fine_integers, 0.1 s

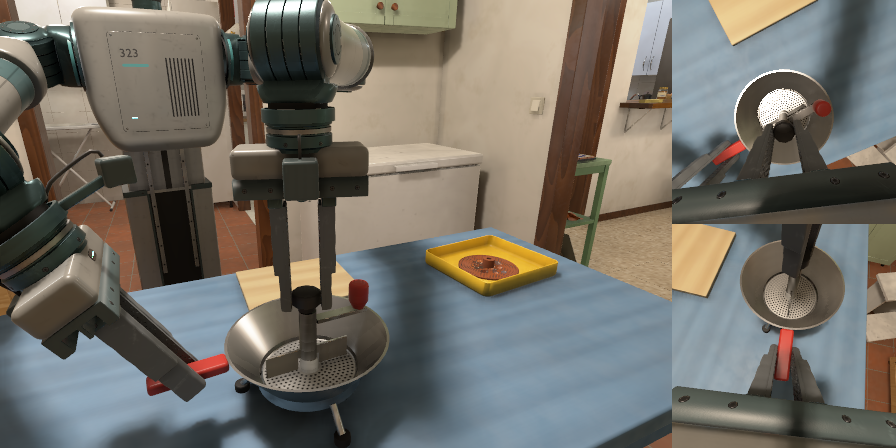R 775 -93 75, 1 51 -86, 100 -3 0, 22. L 779 41 128, 0 0 -100, 41 91 0, 32. Base. Camera 1139 -117 346, -83 45 -32, 48 88 -1
77548,-9282,7483,-19543,-18961,-5285,2170,77940,4085,12817,-6547,-30691,-35,3180,0,0,0

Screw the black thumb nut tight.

77534,-9190,7168,-19606,-18901,-5243,37,77994,4067,12715,-7161,-30549,-35,2251,1,4,-1
